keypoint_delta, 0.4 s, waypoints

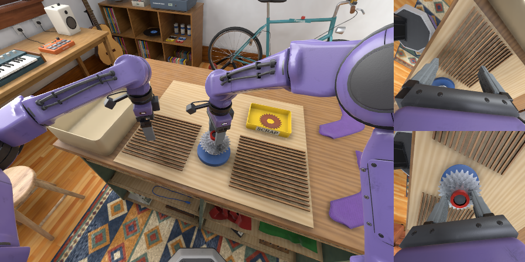R 69 482 390, 0 100 0, -27 0 96, 56. L -162 446 400, 0 100 0, -19 0 98, 94. Base. Head 0 50. Camera 1431, 0 76 64, 100 0 0

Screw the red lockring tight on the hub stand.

R500499501553501550449501450 L501500501501501499499499498 B500500500
